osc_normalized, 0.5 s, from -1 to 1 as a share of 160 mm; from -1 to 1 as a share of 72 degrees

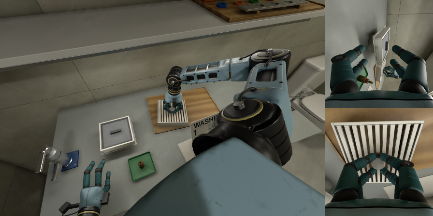R 377 -417 66, 0 0 -100, -71 -70 0, 6, tips 19 -13 130, 19 10 129, -19 10 130, -19 -12 130. L 361 16 103, 75 -56 -35, 28 -21 94, 56, tips 19 35 131, 19 -36 131, -19 -36 131, -19 35 131. Base. Head -46 52. Camera 104 -56 645, 43 -44 -79, -72 -70 0

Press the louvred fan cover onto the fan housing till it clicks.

[0.066, 0.205, 0.464, 0.000, -0.001, -0.168, 1.00, 0.000, 0.000, 0.000, 0.000, -0.008, -0.002, 0.000, -0.005, -0.003, 0.000, 0.005, -0.002, 0.000, 0.000, 0.000, 0.000, 0.000, 0.000, 0.00, 0.000, 0.000, 0.000, 0.000, 0.000, 0.000, 0.000, 0.000, 0.000, 0.000, 0.000, 0.000, 0.000, 0.000, 0.000, 0.000, 0.000]
